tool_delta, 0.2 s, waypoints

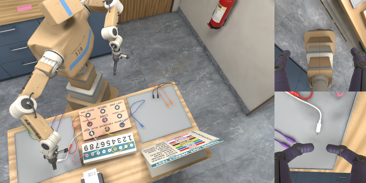R -455 1232 194, -21 97 -7, 34 1 -94, 23, tips 0 -20 130, 0 19 130. L -98 1123 820, 0 100 0, -26 0 -97, 126, tips 0 75 146, 0 -74 147. Base. Camera 1310, 3 88 48, 100 -3 0

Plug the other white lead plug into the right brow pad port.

R505498510500501504499i500500500 L500500500 B500500500
